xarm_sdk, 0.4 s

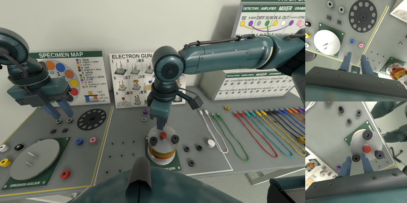R 338 -58 157, 0 0 -100, -92 38 0, 31. L 374 271 190, 0 0 -100, 16 -99 0, 29. Base. Camera 112 -7 464, 73 -6 -68, -9 -100 0
right.set_servo_cartesian([337.7, -58.4, 157.1, -179.9, -0.1, -112.6])
right.set_gripper_position(238)
left.set_servo_cartesian([374.1, 270.7, 190.2, 180.0, 0.2, 9.0])
left.set_gripper_position(228)
base.move(0.0, 0.0, 0.0)

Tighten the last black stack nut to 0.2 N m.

right.set_servo_cartesian([337.7, -58.1, 157.4, -179.8, 0.0, -120.2])
right.set_gripper_position(0)
left.set_servo_cartesian([374.1, 270.5, 190.2, 180.0, 0.2, 9.0])
